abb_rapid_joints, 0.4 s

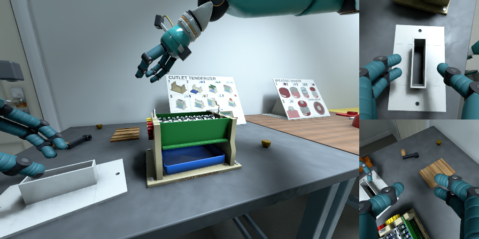R joints 93 104 -72 126 92 -39 111, 500 -266 231, 66 38 -65, 50 -87 0, 45, tips 0 -32 145, 12 31 147, -12 31 146. L joints 71 30 -38 88 -93 89 -135, 464 -36 79, -17 -55 -82, -95 30 -1, 53, tips 0 36 145, 12 -34 146, -12 -34 147. Torso joints 468. Base. Head -46 14. Camera 173 -67 188, 68 -70 -24, -72 -70 0
T_ROB_R: MoveAbsJ [92.5,103.8,-71.5,125.5,91.5,-38.7,111.3], vmax, fine, tool0;
T_ROB_R: g_MoveTo 45.3;
T_ROB_R: Set_thumb [0.0,-31.7,145.3];
T_ROB_R: Set_index [11.5,30.7,146.6];
T_ROB_R: Set_middle [-11.5,30.6,146.5];
T_ROB_L: MoveAbsJ [71.1,29.6,-37.9,88.3,-92.6,88.9,-135.4], vmax, fine, tool0;
T_ROB_L: g_MoveTo 53.0;
T_ROB_L: Set_thumb [0.0,36.0,145.3];
T_ROB_L: Set_index [11.5,-34.2,146.5];
T_ROB_L: Set_middle [-11.5,-34.2,146.6];
Set_torso [467.9];
Set_base [0.0,0.0,0.0];
Set_head [-45.7,14.0];

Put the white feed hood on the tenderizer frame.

T_ROB_R: g_MoveTo 45.4;
T_ROB_R: Set_thumb [0.0,-31.3,145.2];
T_ROB_R: Set_index [11.5,30.8,146.6];
T_ROB_R: Set_middle [-11.5,30.2,146.3];
T_ROB_L: MoveAbsJ [68.4,27.7,-40.5,86.9,-95.0,85.6,-137.1], vmax, fine, tool0;
T_ROB_L: Set_thumb [0.0,36.1,145.2];
T_ROB_L: Set_index [11.5,-34.4,146.5];
T_ROB_L: Set_middle [-11.5,-33.9,146.7];
